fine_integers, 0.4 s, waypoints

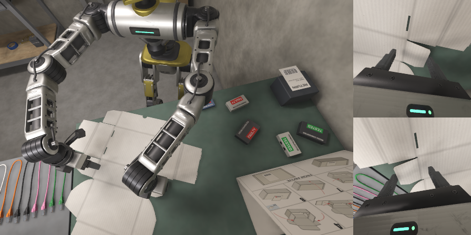R 607 -153 40, 6 3 -100, 8 100 3, 82. L 627 124 42, 5 -3 -100, 7 100 -3, 81. Base. Camera 612 254 641, -38 -15 -91, -19 98 -8
60710,-15251,4048,1205,30834,438,8159,62732,12432,4205,1068,30846,-464,8114,0,0,0

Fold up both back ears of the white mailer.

60731,-14308,4612,1118,30828,768,7931,62652,11456,4645,1135,30860,-793,7890,-7,-3,0
